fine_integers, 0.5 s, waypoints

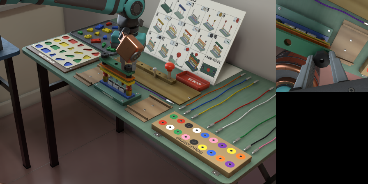R 678 -32 134, 0 0 -100, 63 -77 0, 28. Base. Camera -113 -1031 811, 55 65 -52, 77 -64 1
67808,-3176,13437,-29576,-10546,44,2767,0,0,0

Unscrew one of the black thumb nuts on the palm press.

67840,-3169,13459,-18857,-25119,54,1465,-18,1,2
